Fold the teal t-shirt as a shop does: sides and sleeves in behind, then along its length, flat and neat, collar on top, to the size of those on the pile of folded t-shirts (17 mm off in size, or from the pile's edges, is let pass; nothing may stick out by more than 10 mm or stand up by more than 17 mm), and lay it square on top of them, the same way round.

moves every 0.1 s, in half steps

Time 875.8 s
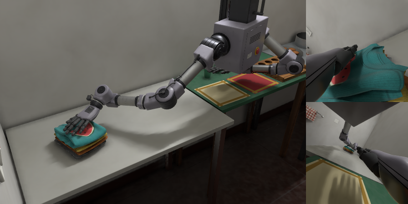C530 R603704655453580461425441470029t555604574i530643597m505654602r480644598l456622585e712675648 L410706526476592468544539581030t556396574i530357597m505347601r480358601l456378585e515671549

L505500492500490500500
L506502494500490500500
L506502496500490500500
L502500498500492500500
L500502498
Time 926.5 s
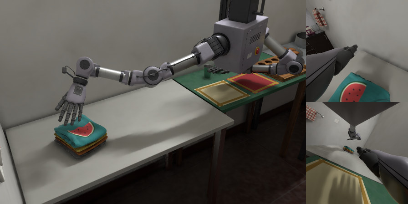C530 R603704655453580461425441470029t555604574i530643597m505654602r480644598l456622585e712675648 L403669513460592498494499600029t555396574i530357597m505347602r480355598l456377585e498649558

L489528517482520495500
L491530517482520495500
L493530518484520495500
L495532518484520493500
L495534520484522493500
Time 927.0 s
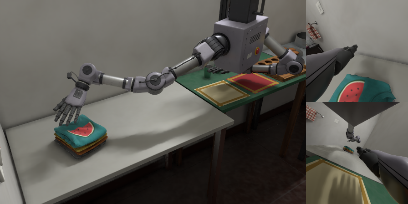C530 R603704655453580461425441470029t555604574i530643597m505654602r480644598l456622585e712675648 L401676517464593490512515598029t555396574i530357597m505347602r480355598l456377585e502656555

L497536520486520493500
L501536518485520491500
L501538520487520491500
L503536520488520493500
L505538518488518493500
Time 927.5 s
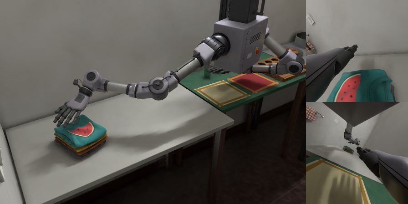C530 R603704655453580461425441470029t555604574i530643597m505654602r480644598l456622585e712675648 L401686522468593484531526591029t555396574i530357597m505347602r480355598l456377585e506662552

L507538518489518491500
L507538518491518491500
L507536516491518493500
L509534515491516493500
L511532513491514493500
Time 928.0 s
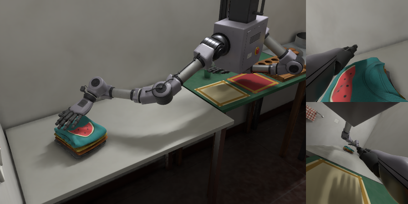C530 R603704655453580461425441470029t555604574i530643597m505654602r480644598l456622585e712675648 L404696526472594480547531583029t555396574i530357597m505347602r480355598l456377585e511665548

L509530513493512492500
L509526511496512494500
L507516508498508496500
hold
hold
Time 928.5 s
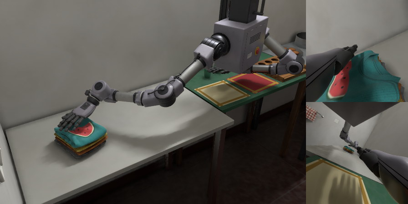C530 R604704655453580461425441470029t555604574i530643597m505654602r480644598l456622585e712675648 L406701529475594478555532577029t555396574i530357597m505347602r480355598l456377585e513666546

L498500500
hold
hold
L500504500
L500508500
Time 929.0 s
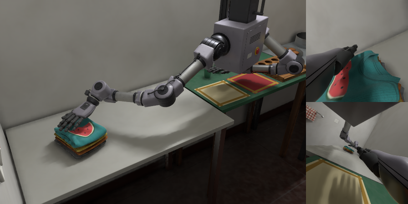C530 R603704655453580461425441470029t555604574i530643597m505654602r480644598l456622585e712675648 L405701529475594478555532577029t555396574i530357597m505347602r480355598l456377585e513667546

L500510500
L500512500
L500514500
L500514500
L500514500
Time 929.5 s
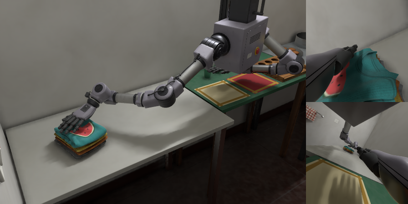C530 R603704655453580461425441470029t555604574i530643597m505654602r480644598l456622585e712675648 L405704529475594478555532577029t555396574i530357597m505347602r480355598l456377585e513669548

L500516500
L500516500
L500516500
L500516500
L500516500
